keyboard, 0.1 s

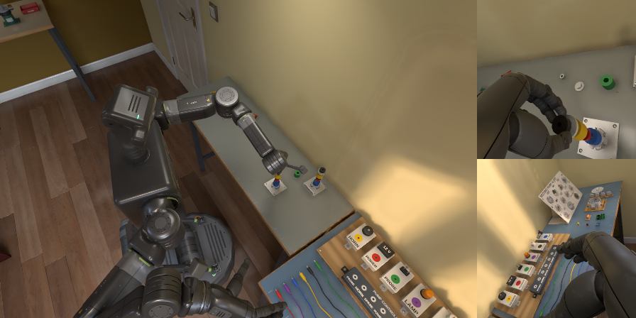R 51 642 95, 65 54 54, 62 4 -78, 96, tips 15 -12 123, 21 106 124, 4 106 125, -13 107 122, -28 104 102. L 169 956 593, 0 100 -1, -33 -1 -95, 18, tips 16 -30 124, 24 -64 125, 6 -62 125, -10 -40 59, -21 -40 54. Base. Camera 1962, -1 83 56, 100 1 0

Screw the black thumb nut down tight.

L> e12 x15 thumb 0 -1 0 index 0 1 -1 little 0 0 -1
